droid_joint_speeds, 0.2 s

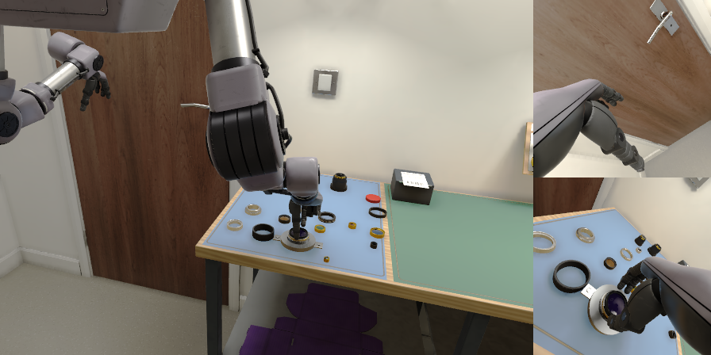R joints -40 19 105 9 -28 6, 234 -369 44, 0 -4 -100, 100 6 0, 49, tips 15 13 124, 23 77 126, 5 78 126, -12 43 56, -28 40 51. L joints -13 8 128 -11 -68 2, 419 353 271, 17 30 -94, -98 -2 -18, 96, tips 15 12 123, 26 -105 124, 5 -106 125, -16 -106 122, -40 -102 103. Torso joints 717. Base. Camera -592 -474 544, 89 21 -40, 25 -97 5

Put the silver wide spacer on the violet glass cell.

[-0.06, -0.01, 0.30, 0.40, -0.17, -0.62, 0.30, 0.000, -0.033, 0.000, 0.003, 0.038, 0.000, 0.000, 0.038, 0.000, 0.000, -0.011, 0.027, 0.000, -0.003, 0.016, 0.00, 0.01, 0.00, 0.00, 0.00, 0.00, 0.00, 0.000, 0.000, 0.000, 0.000, 0.000, 0.000, 0.000, 0.000, 0.000, 0.000, 0.000, 0.000, 0.000, 0.000, 0.000, 0.000, 0.000, 0.000, 0.00]
